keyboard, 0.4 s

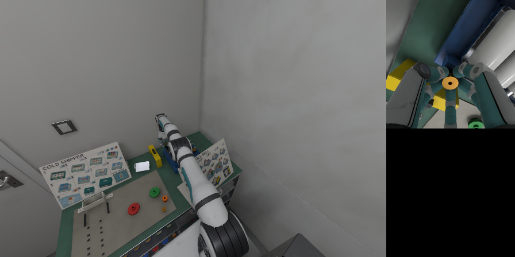R -231 760 795, 0 100 0, 21 0 -98, 24, tips 0 -19 146, 19 -6 146, 12 16 147, -12 17 147, -19 -6 147. Base. Camera 906, 0 60 80, 100 0 0

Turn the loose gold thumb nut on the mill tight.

> x19 thumb 0 8 -4 index -11 3 -6 middle -7 -9 -6 ring 7 -10 -7 little 12 3 -7
